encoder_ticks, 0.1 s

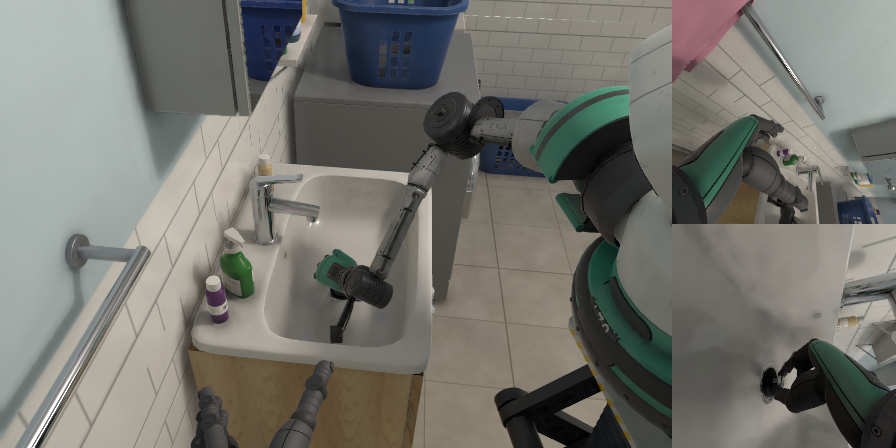R joints 64 64 -104 103 15 -93 94, 383 -455 13, -28 -56 -78, 78 -60 15, 5, tips 16 34 124, 17 62 125, 6 46 63, -10 43 56, -22 42 50. L joints 32 20 1 118 74 -76 76, 509 84 427, -7 -100 -4, -93 6 36, 96, tips 15 12 123, 21 -106 124, 4 -106 125, -13 -107 122, -28 -104 102. Torso joints 222. Camera 472 401 878, -7 -77 -63, -100 9 0
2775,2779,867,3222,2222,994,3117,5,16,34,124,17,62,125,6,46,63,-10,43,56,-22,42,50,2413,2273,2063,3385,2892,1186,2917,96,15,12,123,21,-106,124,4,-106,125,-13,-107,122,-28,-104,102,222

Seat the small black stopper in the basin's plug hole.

2763,2766,866,3199,2220,1008,3124,0,19,54,117,19,41,118,6,45,64,-11,44,55,-22,42,50,2417,2272,2059,3382,2889,1187,2919,96,15,12,123,21,-106,124,4,-106,125,-13,-107,122,-28,-104,102,222
